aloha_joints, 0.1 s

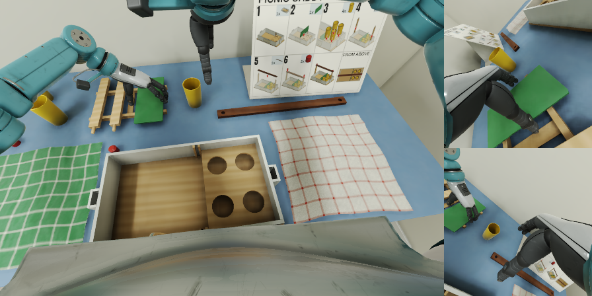R joints 108 15 -83 106 -116 97 -93, 493 -1 249, 0 0 -100, 100 0 0, 96, tips 15 -12 123, 21 106 124, 4 106 125. L joints 79 31 -74 49 110 -72 -78, 597 217 30, 0 0 -100, -6 100 0, 96, tips 15 12 123, 21 -106 124, 4 -106 125. Torso joints 273. Base. Camera 146 -5 489, 47 -4 -88, -8 -100 0
[1.382, 0.549, -1.294, 0.860, 1.924, -1.265, -1.364, 1.00, 0.015, 0.012, 0.123, 0.021, -0.106, 0.124, 0.004, -0.106, 0.125, 1.892, 0.265, -1.440, 1.846, -2.019, 1.688, -1.618, 1.00, 0.015, -0.012, 0.123, 0.021, 0.106, 0.124, 0.004, 0.106, 0.125, 0.273, 0.000, 0.000, 0.000]

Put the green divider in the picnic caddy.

[1.377, 0.544, -1.293, 0.856, 1.922, -1.261, -1.368, 1.00, 0.015, 0.012, 0.123, 0.021, -0.106, 0.124, 0.004, -0.106, 0.125, 1.892, 0.265, -1.440, 1.846, -2.019, 1.688, -1.618, 1.00, 0.015, -0.012, 0.123, 0.021, 0.106, 0.124, 0.004, 0.106, 0.125, 0.273, 0.000, 0.000, 0.000]
